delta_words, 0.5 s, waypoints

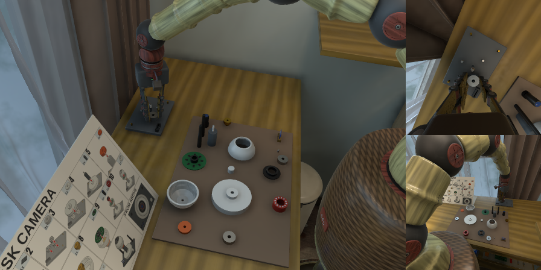R -112 781 909, -1 100 0, 95 1 32, 29. Camera 829, 4 69 72, 100 -6 0

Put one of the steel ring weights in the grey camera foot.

R left 2 down 4 near 1 tipaway 0 close 11
